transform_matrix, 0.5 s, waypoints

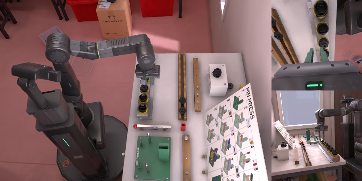R 7 -440 104, 9 -2 -100, 27 96 0, 22. Base. Camera -758 -384 1155, 57 1 -82, -13 -99 -11
matrix: -0.959 0.272 0.085 0.007 0.271 0.962 -0.025 -0.440 -0.089 -0.001 -0.996 0.104; gripper: 0.022
base: 0.000 0.000 0.000

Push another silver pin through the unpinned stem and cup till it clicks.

matrix: -0.692 0.534 0.486 -0.024 0.436 0.845 -0.310 -0.618 -0.576 -0.003 -0.817 0.092
